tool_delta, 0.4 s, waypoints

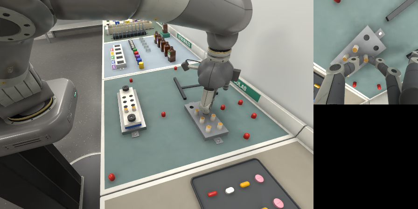R 156 363 400, 0 100 0, 51 0 86, 8, tips 0 -17 176, 30 120 161, 0 15 178, -30 124 157. Base. Camera 407, -4 65 76, 100 6 0

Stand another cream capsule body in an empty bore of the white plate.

R501500483500500500492t500509496i500490508m500486494r500487510 B500500500
